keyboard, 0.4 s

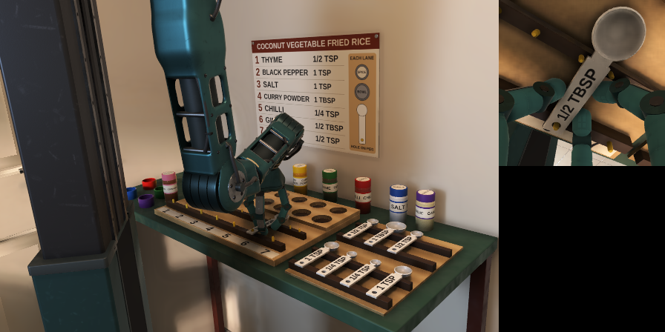R 7 436 979, -2 100 -4, 69 -1 -72, 26, tips 0 -25 153, 17 10 152, -17 10 154. Base. Camera 479, -2 28 96, 100 7 0

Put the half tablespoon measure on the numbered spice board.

> f1 z8 thumb 0 -17 1 index 0 0 1 middle -3 1 -2
